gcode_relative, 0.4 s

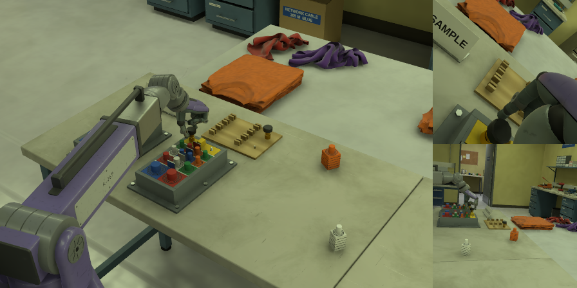R 605 426 102, 0 0 -100, 93 37 0, 15, tips 11 24 122, 20 72 124, 6 35 80, -8 30 75, -17 31 65. Base. Camera -58 -935 1115, 39 72 -58, 87 -50 -3

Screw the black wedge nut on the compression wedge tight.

G91 G1 X0.0 Y0.0 Z0.0 A0.0 B0.0 C0.0 S0.0
M100 (thumb) -1.1 13.4 -0.7
M100 (index) 2.0 -12.8 -2.8
